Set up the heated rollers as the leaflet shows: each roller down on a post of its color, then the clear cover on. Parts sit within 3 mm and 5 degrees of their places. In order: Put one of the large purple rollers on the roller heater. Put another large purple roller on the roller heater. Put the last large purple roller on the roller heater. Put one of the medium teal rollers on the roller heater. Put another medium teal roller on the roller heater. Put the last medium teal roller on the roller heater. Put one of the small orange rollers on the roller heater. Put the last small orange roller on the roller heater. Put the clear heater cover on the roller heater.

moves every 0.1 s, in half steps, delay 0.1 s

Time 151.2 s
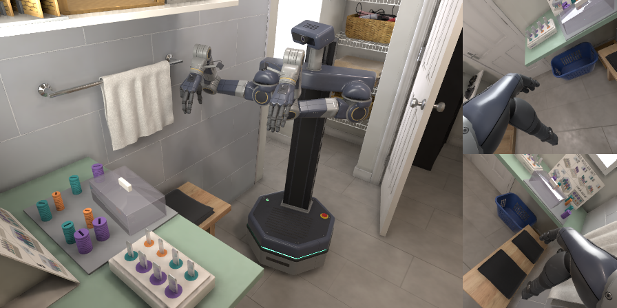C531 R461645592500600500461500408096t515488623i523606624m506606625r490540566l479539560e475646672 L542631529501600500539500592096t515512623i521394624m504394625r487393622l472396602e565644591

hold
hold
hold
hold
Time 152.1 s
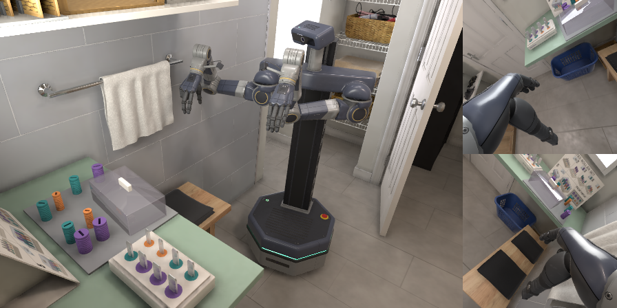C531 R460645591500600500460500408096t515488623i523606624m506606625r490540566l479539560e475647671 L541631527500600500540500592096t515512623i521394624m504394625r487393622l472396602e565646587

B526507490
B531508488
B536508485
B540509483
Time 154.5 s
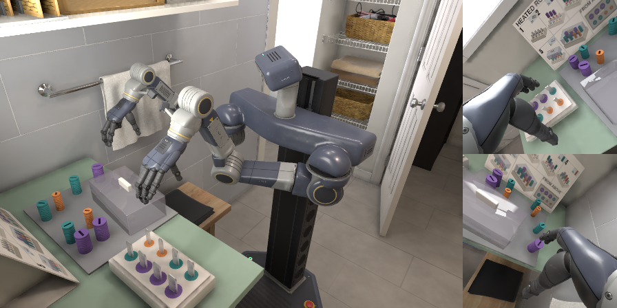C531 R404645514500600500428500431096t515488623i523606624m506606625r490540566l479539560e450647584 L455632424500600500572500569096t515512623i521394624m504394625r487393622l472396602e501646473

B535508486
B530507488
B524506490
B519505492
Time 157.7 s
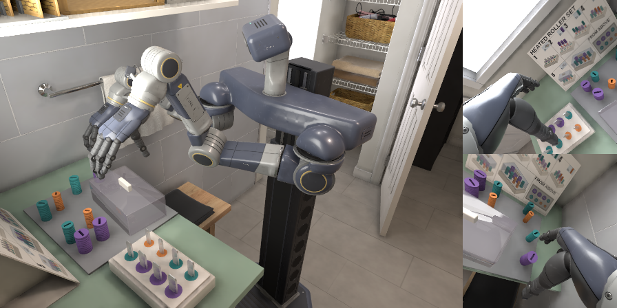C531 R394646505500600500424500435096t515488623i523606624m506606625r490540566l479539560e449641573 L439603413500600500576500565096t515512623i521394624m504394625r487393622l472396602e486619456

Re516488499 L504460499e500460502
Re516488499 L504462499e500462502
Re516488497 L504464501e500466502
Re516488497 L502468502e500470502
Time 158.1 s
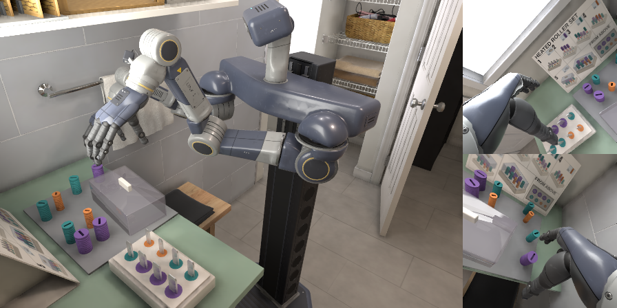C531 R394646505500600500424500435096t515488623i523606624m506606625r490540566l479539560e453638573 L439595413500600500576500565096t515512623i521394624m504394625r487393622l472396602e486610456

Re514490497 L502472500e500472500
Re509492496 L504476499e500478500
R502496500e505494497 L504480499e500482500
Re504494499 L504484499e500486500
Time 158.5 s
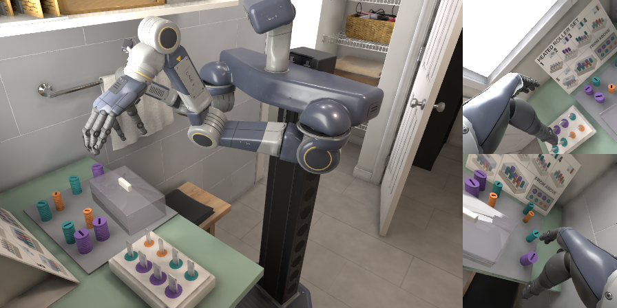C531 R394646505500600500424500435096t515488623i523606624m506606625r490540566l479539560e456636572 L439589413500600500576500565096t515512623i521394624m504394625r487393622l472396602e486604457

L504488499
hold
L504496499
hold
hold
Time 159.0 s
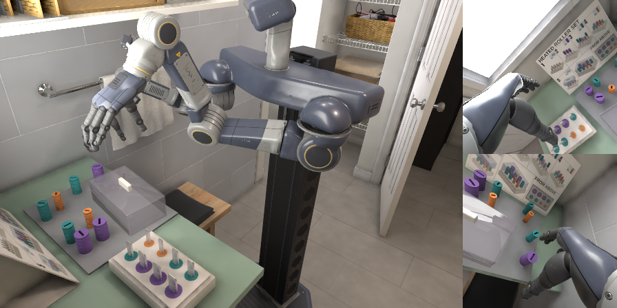C531 R394646505500600500424500435096t515488623i523606624m506606625r490540566l479539560e457635572 L439587413500600500576500565096t515512623i521394624m504394625r487393622l472396602e486602456

hold
R493506497500512500500t500508501i500489501m500492500 L511496473500496500500e500486500
R482516494500522500500t500512501i500485501m500488500 L518492443500490500500e503474503
R482518492500528500500t500512501i501487500m500488500 L527490418500482500500e502464498
R487514495500534502500t500512500i501489500m500488500 L532490403500476500500e494470473
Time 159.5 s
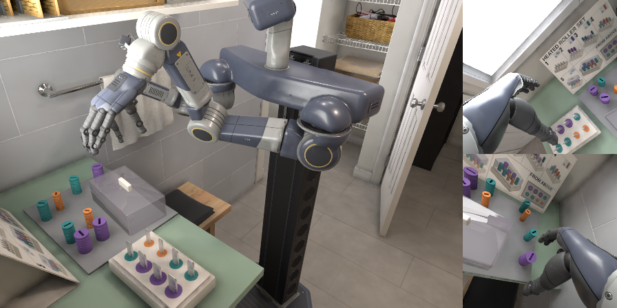C531 R392647505501600500419500441087t515495624i523595626m506599625r490540566l479539560e456635571 L441587407500600500573500568096t515512623i521394624m504394625r487393622l472396602e486598457

R489510496500534502500t500513500i500488500m500488500 L539488397500474500500e489480451
R489510496500534500500t500513500i500488500m500488500 L543490398500474500500
R491510496502534500500t500510500i500495500m500489500 L549488403498474500500e490484447
R491510498500534500500t500504500i500497500m500495500 L553488406498472500500e495482450
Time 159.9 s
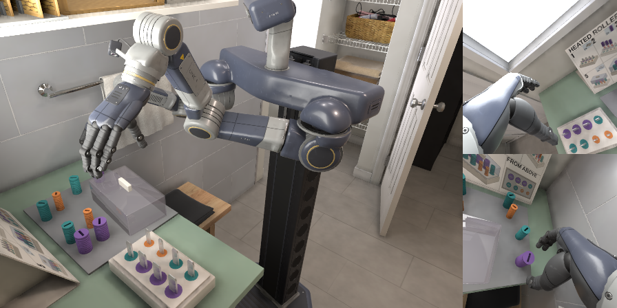C531 R388651504500600500407500464057t515510624i524580625m506584625r490540566l479539560e453636569 L448585385501600501559499581096t515512623i521394624m504394625r487393622l472396602e485593447

R491512498500534502500t500503500m500497500 L558490410498472500500e496484446
R491514498500536502500t500503500i500496500m500498500l500500499 L562490411500474500500e499486439
R491512496500534500500t501514498i499492499m500492498r500501498l500500498 L567486412500474500500e501486440
R493514497502534500500t500504500i500498500m500497500r500501500l500500499 L570490415500474500500e504486436
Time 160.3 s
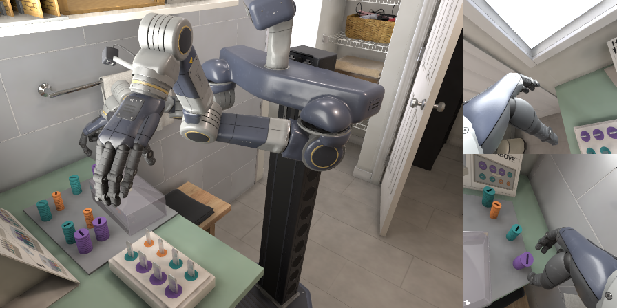C531 R385654503500600500400500490047t515516624i524577625m506578625r490540566l479539560e450637566 L460582364500600500541499591096t515512623i521394624m504394625r487393622l472396602e484589435

R491520498502532500500t500497500i500503500m500502500l500500501 L575488420498474500500e507488439
R489528496500526500500r500500501l500500501 L580488425498472500500e510488441
R491528498500514500500 L583488429500472500500e513488440
R498520498 L586488432500474500500e517488437
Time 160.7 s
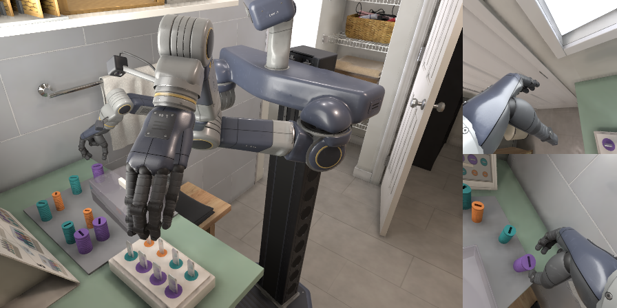C531 R383659503501600500401501514044t515518624i524576625m506577625r490540566l478539560e446638562 L476580346500600500521500598096t515512623i521394624m504394625r487393622l472396602e485586421

R502510500 L591488437498474500500e518488443
L594490441498474500500e521488444
L594490445500474500500e525488443
R502498500 L597488448500472498500e528488443
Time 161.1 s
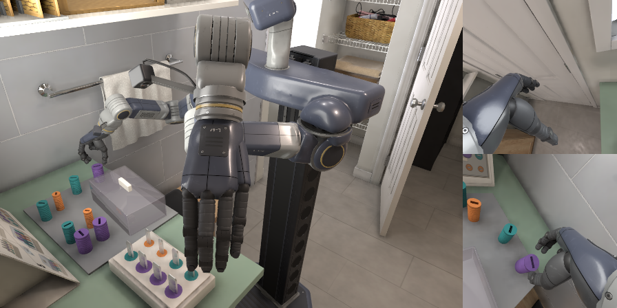C531 R382662502501600500401501516046t515516624i524577625m506578625r490540566l478539560e446640561 L495578332500600500501500600096t515512623i521394624m504394625r487393622l472396602e489583408

L600490454500472498500e529490447
L602490459500474500500e532488450
L605488465498474500500
L606488471498472500500
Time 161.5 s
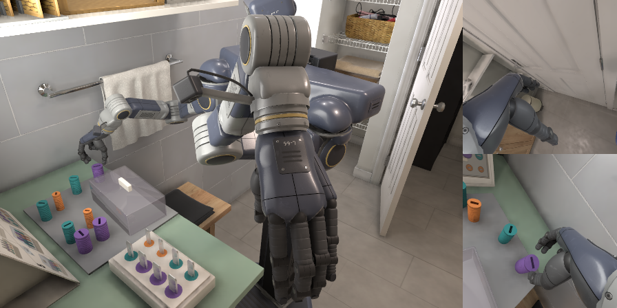C531 R382662502501600500401501516046t515516624i524577625m506578625r490540566l478539560e446639561 L517575321501600501480499598096t515512623i521394624m504394625r487393622l472396602e496579396

L607488477500472500500
L604490481500476500500
L585492486500482500500
L561494491500490498500
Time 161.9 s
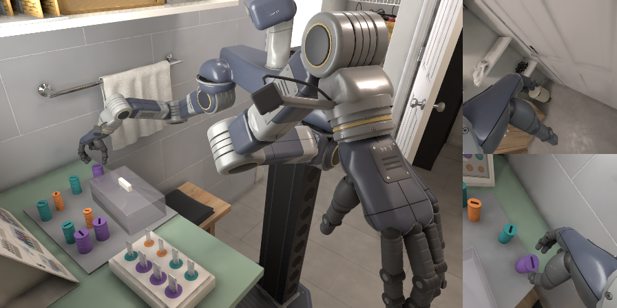C531 R382662502501600500401501515046t515516624i524577625m506578625r490540566l478539560e446640561 L540573315500600500461500592096t515512623i521394624m504394625r487393622l472396602e505577385

R502498500500502500500 L534496497
hold
R500500502
hold
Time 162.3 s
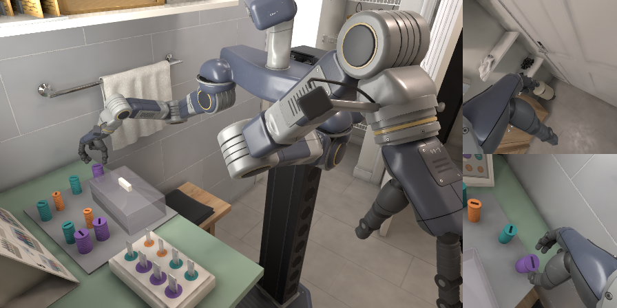C531 R382662502501600500401501516046t515516624i524577625m506578625r490540566l478539560e446639561 L548572314501600501457500590096t515512623i521394624m504394625r487393622l472396602e509576382

hold
hold
R504496501 L504500501
L506500501
hold
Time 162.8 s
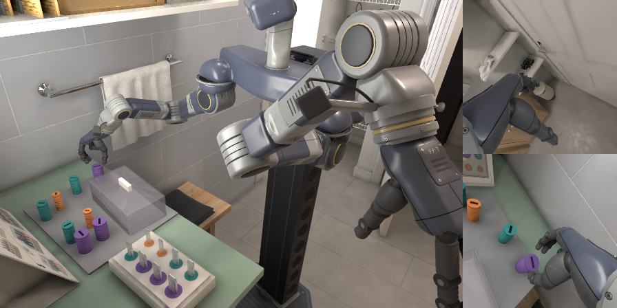C531 R382662502501600500401501516046t515516624i524577625m506578625r490540566l478539560e446640561 L548572314501600500457500590096t515512623i521394624m504394625r487393622l472396602e509576382

hold
hold
R500512500
R500526500
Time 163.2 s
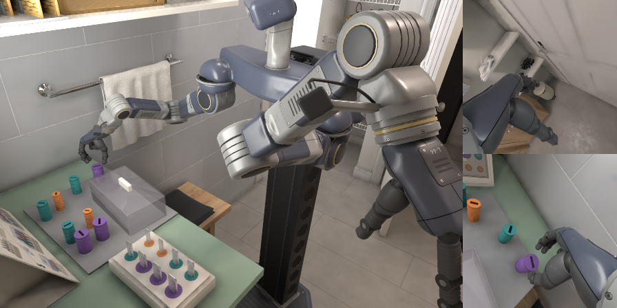C531 R382662502501600500401501516046t515516624i524577625m506578625r490540566l478539560e446639561 L548572314501600500457500590096t515512623i521394624m504394625r487393622l472396602e509576381

R500530502
R500528502500500502500t500505500i500496500m500496500
R500522502t500506500i500495500m500495500
R502514502
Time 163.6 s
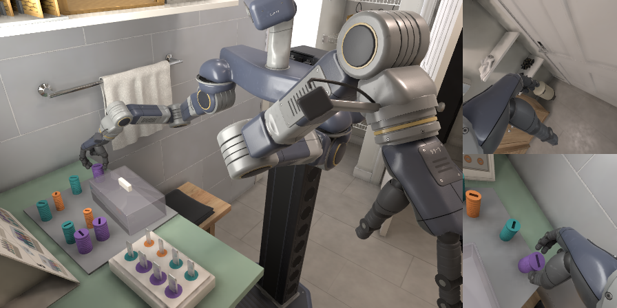C531 R382669502500600500401500516042t515518624i524575625m506576625r490540566l478539560e449643561 L548572314501600500457500590096t515512623i521394624m504394625r487393622l472396602e509576381

Rt500504500i500495500m500495500
Rt500503500i500496500m500496500
R502500500t500504500i500498500m500498500
Rt502521495i499491498m500492497r500500498l501501498
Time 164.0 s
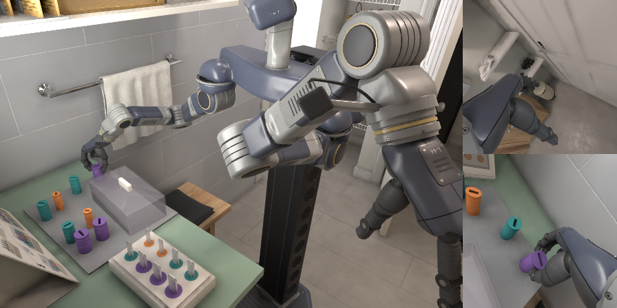C531 R382670502500600500401500516034t515522624i524571625m506571625r490540566l478539560e450644561 L548572314501600500457500590096t515512623i521394624m504394625r487393622l472396602e509576381

Rt504536486i498484495m500485494r500500497
Rt504537485i498482494m500483493l501500497
Rt503533487i498481494r500500497l501500498
Rt502529489i498482495m499484494r500500497l500500498
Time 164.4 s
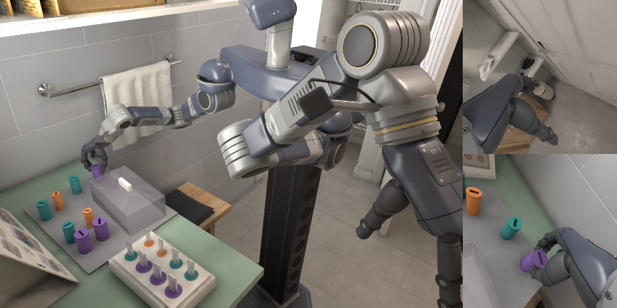C531 R382670502500600500401500516029t516526624i524570625m507570625r490540563l479539557e450644561 L548572314501600500457500590096t515512623i521394624m504394625r487393622l472396602e509576381

R502494502t502524493i498487497m499488496l500500498
R502472502500498500500t501518495i498490498m499491497r500500497l500500498
R500444502500496500500t501514496i499492498m500493498l500501498e477470505
R502420500498486500500t501510498i499493499m500494499r500501497l500501498e474456512
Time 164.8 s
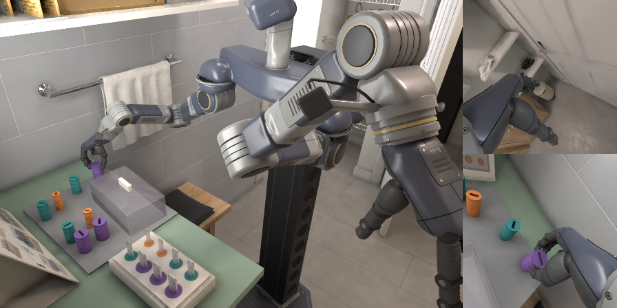C531 R382666503500600500401500515030t515525624i524570625m506570625r490540560l479540554e449643561 L548572314501600500457500590096t515512623i521394624m504394625r487393622l472396602e509576381

R503404497498474500500t501509498i499494499m500495499r500501497l500501498e475450516
R510404490500466500500t501512497i499493498m500493498l500501498e476452513
R520412477500464500500t501515496i499492498r500501498e474454504
R533432456500466502500t501516496m500492498l500501499e472464494
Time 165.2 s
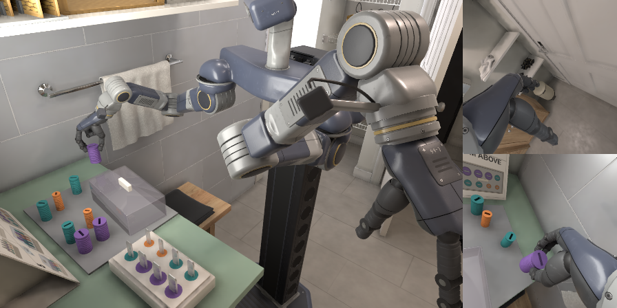C531 R383646501500600500400500495031t515524624i524570625m506570625r490541557l478541552e443633564 L548572314501600500457500590096t515512623i521394624m504394625r487393622l472396602e509576381

R545454435500466502500t502521495i499490498m500491497r500502499e467476481
R551474425500464500500t502522494i498489498m500490497e468486474
R555486423498464500500e471490471
R557494422498466500500t502520495e473496469
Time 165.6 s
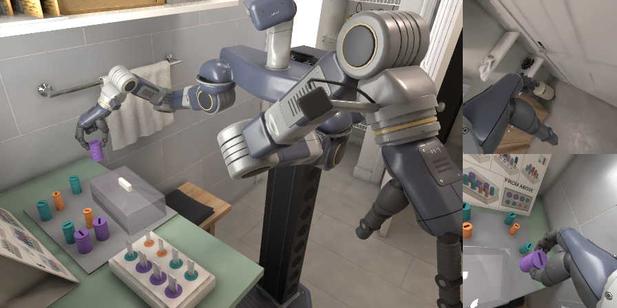C531 R393637486499600500405499468030t515525624i524570625m506570625r490543556l478542551e437627560 L548572314501600500457500590096t515512623i521394624m504394625r487393622l472396602e509576381

R557498422498466500500t501517495i499490497m500491497e472500463
R557500422498464498500t501515497i499492498m500493498e471500459
R557500422500464498500t501513497m500494498e466492456
R554498421500466500500i499493498
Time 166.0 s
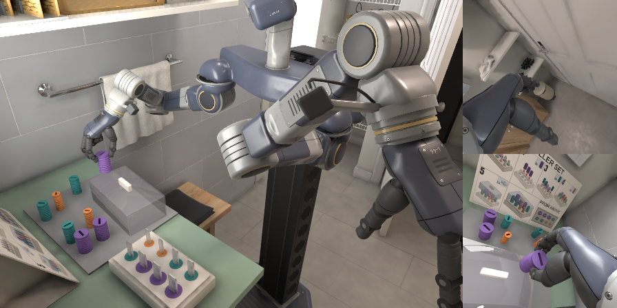C531 R405637468499600499417499444031t515524624i524570625m506570625r490543556l478542551e431626553 L548572314501600500457500590096t515512623i521394624m504394625r487393622l472396602e509576381

R556498420498466500500i499493499
R557498422498464500500
R557498422498464500500t501514497e473492442
R555498423498466500500e474488438
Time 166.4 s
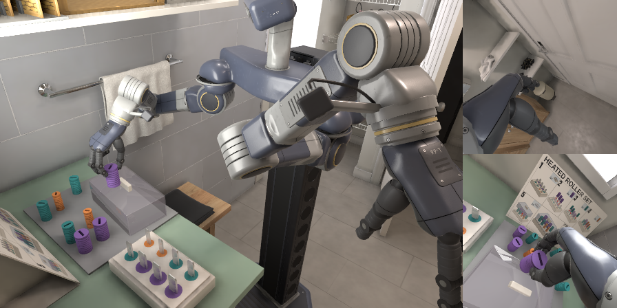C531 R417637450499600499435499424031t515524624i524570626m506570625r490543556l478542551e423625541 L548572314501600500457500590096t515512623i521394624m504394625r487393622l472396602e509576381

R555500423498466500500e477490433
R557500422498464500500t501512497i499494498m500495498e481494432
R557498422498464500500t501511498m500495499e485490430
R555498423498466500500t501510498
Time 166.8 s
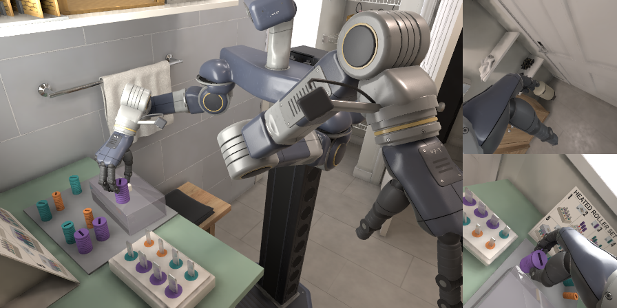C531 R429637433499600498459498409031t515524624i523570625m506570625r490543556l478542551e418622526 L548572314501600500457500590096t515512623i521394624m504394625r487393622l472396602e509576381

R555498423498466500500t501514497i499493498m500494498
R557500422498464498500t501517496i499491498m500492497
R555500424500464498500
R555498424498466500500t502518495e506488425
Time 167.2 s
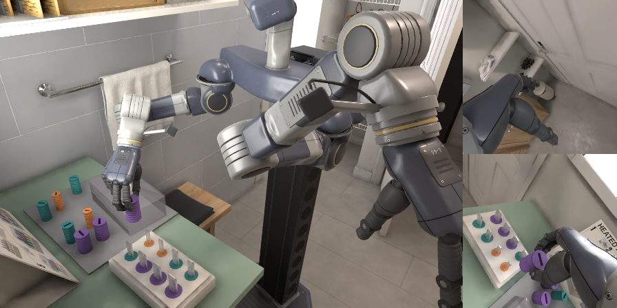C531 R441637415500600498485498401031t515524624i523570625m506569625r490543556l478542551e416620509 L548572314501600500457500590096t515512623i521394624m504394625r487393622l472396602e509576381

R555498423498466500500e510488424
R555504424498464500500e516494425
R554512427498466498500t501517496e522502430
R544522437498474498500e522508442
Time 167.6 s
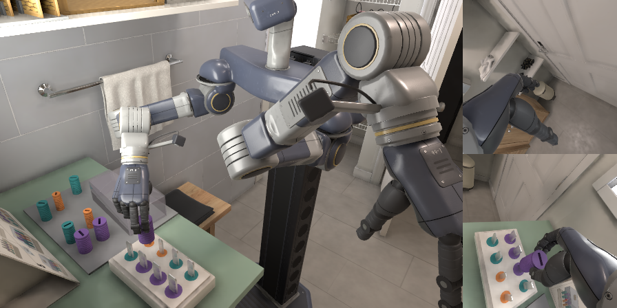C531 R453638397501600498512498401031t516524624i524570625m506570625r490543556l478542551e419618492 L548572313501600500457500590096t515512623i521394624m504394625r487393622l472396602e509576381

R533532454498484500500e520514459 L501498504
R518528478498492500500
R505518495
R501508504
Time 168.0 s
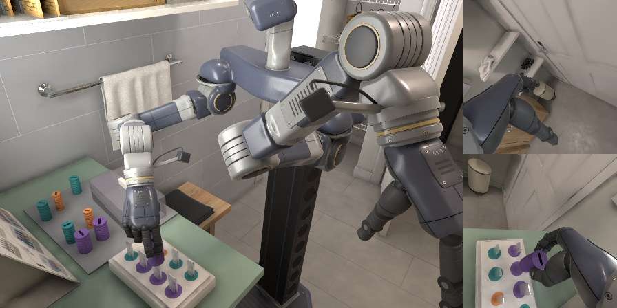C531 R459644388501600498523497403031t515524624i524570625m506570625r490543556l478542551e423620482 L549572313501600500457500590096t515512623i521394624m504394625r487393622l472396602e509576382

R501502504
hold
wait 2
R501498504
R499498506
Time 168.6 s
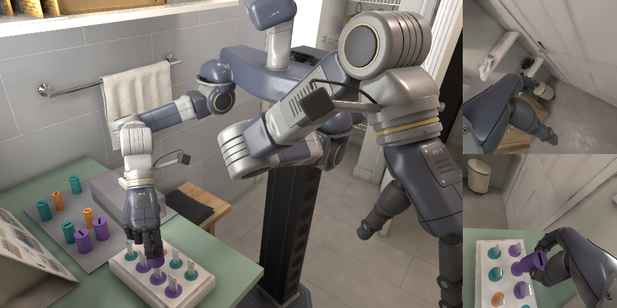C531 R459645388502600497523497403031t515524624i524570625m506570625r490543556l478542551e423621482 L548572313501600500457500590096t515512623i521394624m504394625r487393622l472396602e509576382

hold
hold
hold
R500502502500500502500
R502506500503500503500
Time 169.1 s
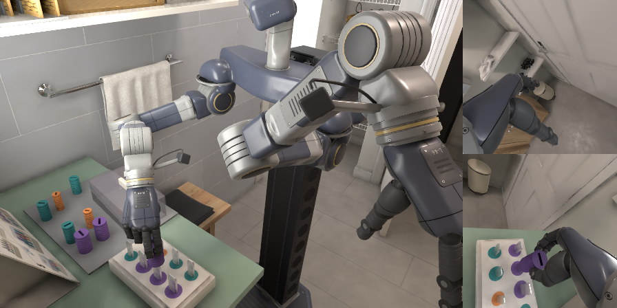C531 R459645388502600497523497403031t515524624i524570625m506570625r490543556l478542551e423621483 L548572314501600500457500590096t515512623i521394624m504394625r487393622l472396602e509576382

R502506500
R500506502
R501508504
R501508504
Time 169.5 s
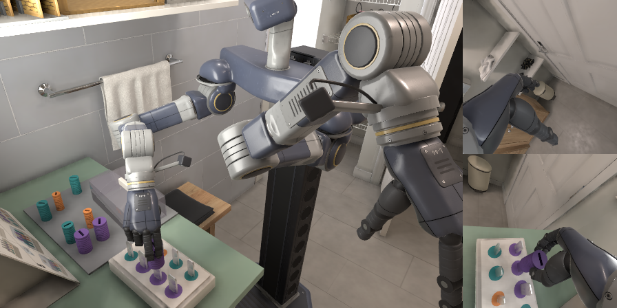C531 R459646388500600499523499403031t515524624i524570625m506570625r490543556l478542551e423621482 L548572313501600500457500590096t515512623i521394624m504394625r487393622l472396602e509576381

R500506502
R500506502
hold
hold
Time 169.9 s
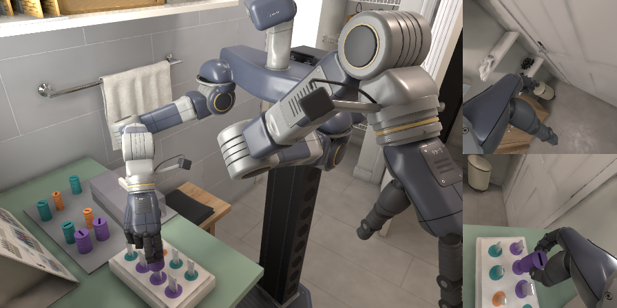C531 R459648388500600499523499403031t515524624i524570625m506570625r490543556l478542551e423622482 L548572314501600500457500590096t515512623i521394624m504394625r487393622l472396602e509576382

hold
R501508504
R501518504
R501528504
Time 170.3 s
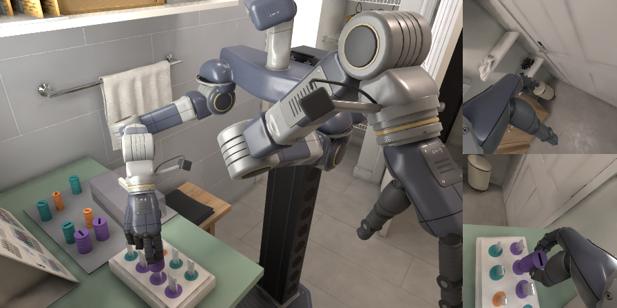C531 R459649388500600498523498403031t515524624i524570625m506570625r490543556l478542551e423623482 L548572313501600500457500590096t515512623i521394624m504394625r487393622l472396602e509576382

R501534504
R501534504e502514508
R500528502
R500520502
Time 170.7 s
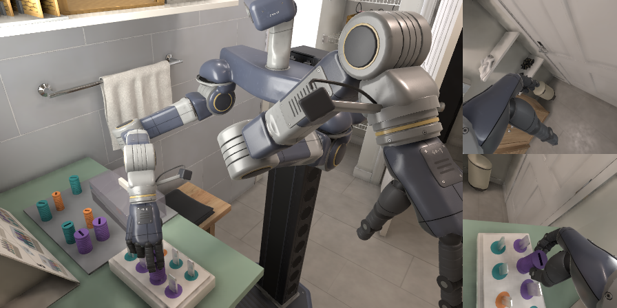C531 R459656388500600498523498403031t515524624i524570625m506570625r490543556l478542551e424626484 L548572313501600500457500590096t515512623i521394624m504394625r487393622l472396602e509576381

R501512504t500513497i499494499m500495499
Rt500504500i500498500m500498500
R501500504t500499500i500501500m500501500
Rt500498500i500502500m500502500
